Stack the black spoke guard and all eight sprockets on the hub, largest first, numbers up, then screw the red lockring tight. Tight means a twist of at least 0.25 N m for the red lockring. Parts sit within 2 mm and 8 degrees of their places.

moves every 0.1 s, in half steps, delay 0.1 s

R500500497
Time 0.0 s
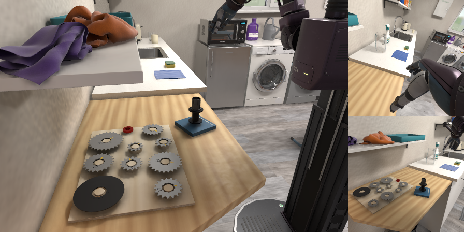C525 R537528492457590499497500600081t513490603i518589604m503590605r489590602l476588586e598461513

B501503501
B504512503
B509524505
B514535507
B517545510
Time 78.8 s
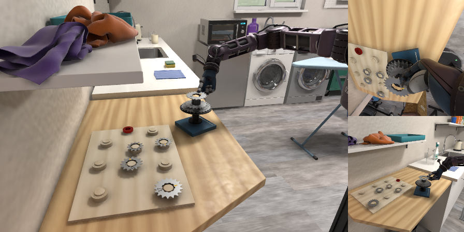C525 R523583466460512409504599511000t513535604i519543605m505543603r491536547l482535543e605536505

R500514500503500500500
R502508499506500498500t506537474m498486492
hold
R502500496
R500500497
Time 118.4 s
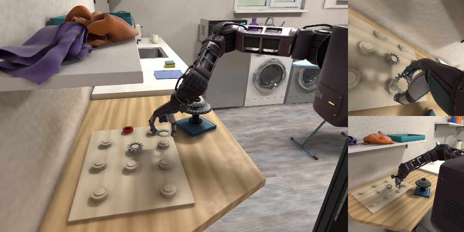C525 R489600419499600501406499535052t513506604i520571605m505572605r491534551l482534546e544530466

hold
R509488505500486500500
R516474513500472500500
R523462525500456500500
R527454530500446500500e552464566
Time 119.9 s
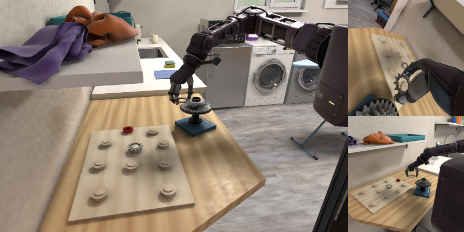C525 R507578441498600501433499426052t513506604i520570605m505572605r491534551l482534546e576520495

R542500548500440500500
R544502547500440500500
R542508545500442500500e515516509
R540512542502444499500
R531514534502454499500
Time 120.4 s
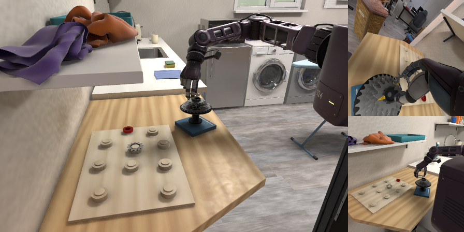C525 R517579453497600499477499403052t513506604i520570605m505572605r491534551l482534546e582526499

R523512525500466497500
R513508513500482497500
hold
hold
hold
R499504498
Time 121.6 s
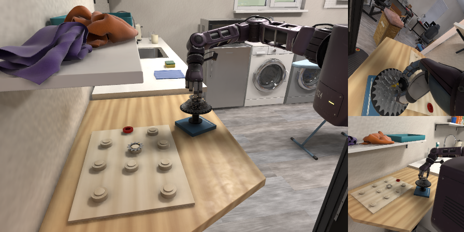C525 R520582457498600499493499400052t513506604i520570605m505572605r491534551l482534546e582528499

hold
R502502499
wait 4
R502500496
hold
R500502497
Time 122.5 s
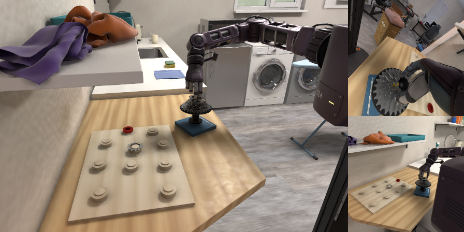C525 R520583457498600500494499400052t513506604i520570605m505572605r491534551l482534546e582528499

hold
hold
hold
R502504499
R502508499
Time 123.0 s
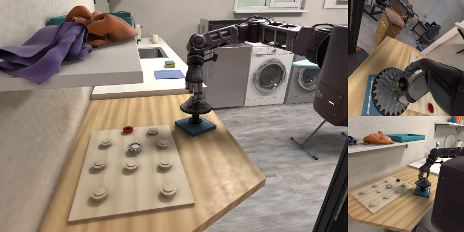C525 R520583457498600500494499400052t513506604i520570605m505572605r491534551l482534546e582528499

hold
R500502497
hold
hold
Rt501502500i500499500m500499500
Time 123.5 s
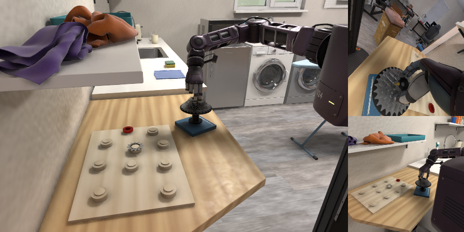C525 R520584457498600499494499400052t513506604i520570605m505571605r491534551l482534546e582528499

Rt500501500i500501500m500500501
Rt500498500i500502500m500502500
Rt500496500i500504500m500505500
Rt500495500i500505500m500505499
Rt500497500r500500501l500500501
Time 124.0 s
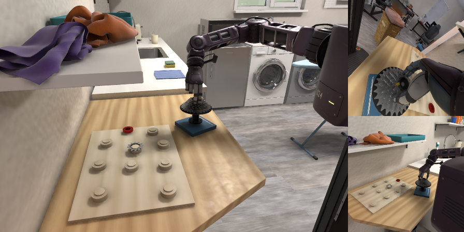C525 R520584457498600499494499400061t513502604i520575605m505576606r491534551l482534546e582528499

Rr500500502l500499502
Ri500501500r500500504l500499502
Rr500499502l500499502
Rr500500502
Rl500500501
Rt500501500r500500501
Rr500500501l501500501
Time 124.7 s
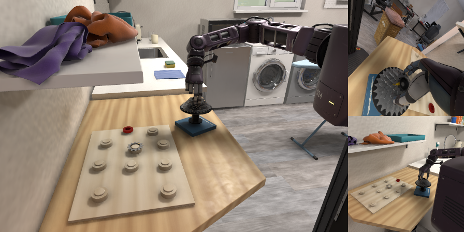C525 R520584457498600500494499400064t513501604i520577605m505578605r492534555l482533549e582528499

R499496496500502500500
R483482483500516500500
R465468467500530500500
R442462449500546500500
R425466437499556498500e456468474
R415478428499560498500e440460461
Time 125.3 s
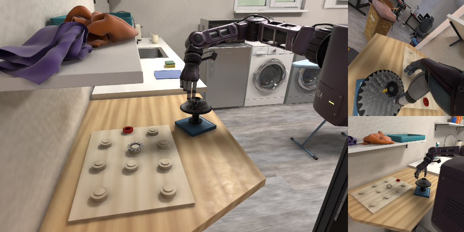C525 R512579450498600500470499404063t513502604i520577605m505578605r492534555l482533550e576524496

R409492424500562500500
R408502423501562502500
R411508426500562503500
R418528432498562501500e427478428
R425550437498564501500e430502428
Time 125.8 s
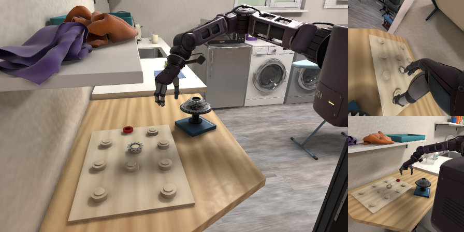C525 R489578432499600500426500432063t513502604i520577605m505578605r492534555l482533550e558515481

R430570441498564501500e430532428
R432580442500564503500e432544421
R434582445501562502500
R438580447501560502500
R452564457501548502500
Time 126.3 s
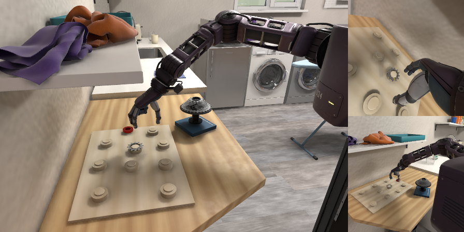C525 R472596418500600499402500480063t513502604i520577605m505578605r492534555l482533550e541526460

R466546468501534504500
R482526484500520503500
hold
R502500499501502502500
hold
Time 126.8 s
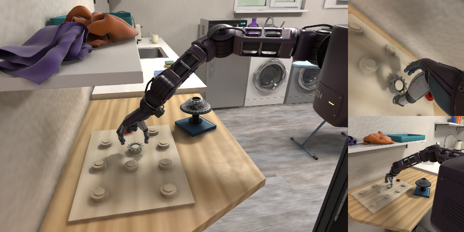C525 R466604413499600499400499501063t513502604i520577605m505578605r492534555l482533550e538532452

hold
hold
R502510499t500505500i500499500m500498500
R502520499502500499500t500513500i499494500m500494500r500500498l500500499
R500524497t500506500i500497500m500497500r500500499l500501500
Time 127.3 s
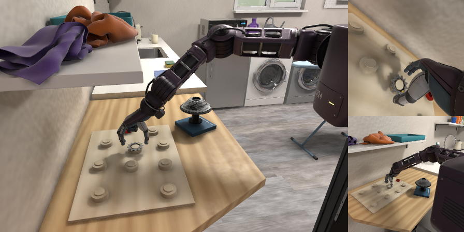C525 R466606413499600500400499501056t513507604i520575605m505575605r492534555l482533550e538533451

R500516497t500497500i500500499m501500500r500500501l500500501
R502508499t500493500i500502500m500502500r500500501l500500501
hold
hold
hold
hold
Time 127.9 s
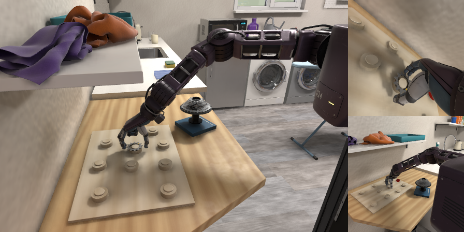C525 R466609413500600500400500501059t513503604i520575605m505575605r492534555l482533550e537535450

Rt500506500i500495500m500495500
hold
Rm500495500
Rt500504500m500498500l500500499
Rt500505500i500498500r500500498l500500498
Rt500506500i500497500m500498500
Rm500497500r500500497l501500498
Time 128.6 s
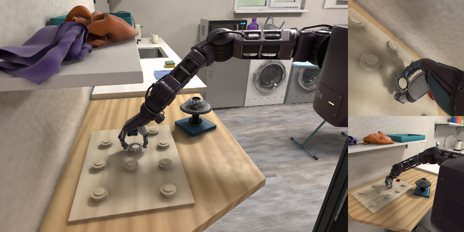C525 R466609413500600500400500501049t513509605i520571605m505571605r492534554l482533549e537535450

Rl501500498
Rr500500498
Rr500501498l500501498
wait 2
R503496497
R503492497
R502486499
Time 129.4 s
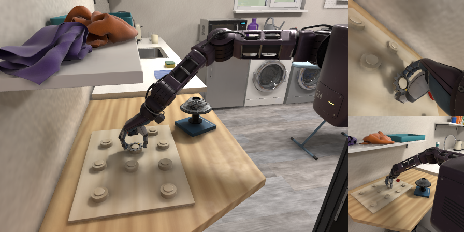C525 R466608413500600500400500501049t513509605i520571605m505570605r492535551l482534546e537534451

R502482499
R502476499
R500470497
R502466496e500474500
R503470497
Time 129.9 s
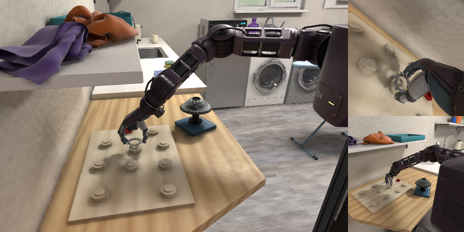C525 R466603413500600500400500501049t513509605i520571605m505570605r492535551l482534546e538531452

R503480497
hold
hold
R500498497
hold
hold
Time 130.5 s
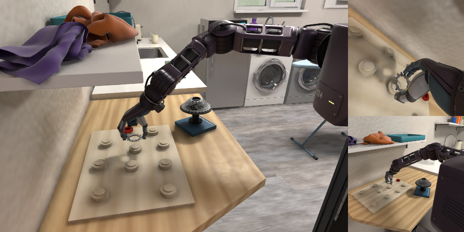C525 R466600413500600500400500501049t513509605i520571605m505570605r492535551l482534546e538529452

R517490512500504500500
R536478528500508500500
R558464545501512502500
R571458555500514500500
R576456561500514500500
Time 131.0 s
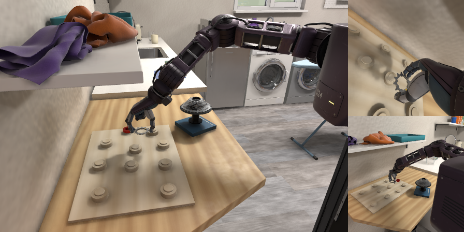C525 R475594421499600500400499508049t513509605i520571605m505570605r492535551l482534546e543522463

R578456563502514499500e553458571
R579460562502516499500e559462568
R582462562500516497500e564488574
R582466565500516497500
R582470568500516497500
